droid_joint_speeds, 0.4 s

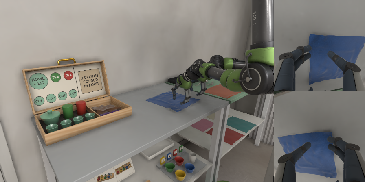R joints -33 -16 108 -36 -50 -132, 431 -75 911, 23 0 -97, -97 4 -23, 43, tips 0 -31 145, 12 29 147, -12 30 147. L joints -26 -23 113 -33 -46 -137, 408 123 912, 22 0 -97, 97 6 22, 43, tips 0 30 146, 12 -29 147, -12 -29 147. Torso joints 768. Base. Camera -183 898 1290, 74 -58 -32, -62 -78 -1

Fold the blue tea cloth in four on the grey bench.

[0.19, 0.29, -0.16, 0.38, -0.17, -0.44, 0.65, 0.000, 0.000, 0.000, 0.000, 0.000, 0.000, 0.000, 0.000, 0.000, 0.29, 0.32, -0.16, 0.43, -0.23, -0.51, 0.66, 0.000, 0.000, 0.000, 0.000, 0.000, 0.000, 0.000, 0.000, 0.000, 0.000, 0.000, 0.000, 0.000]
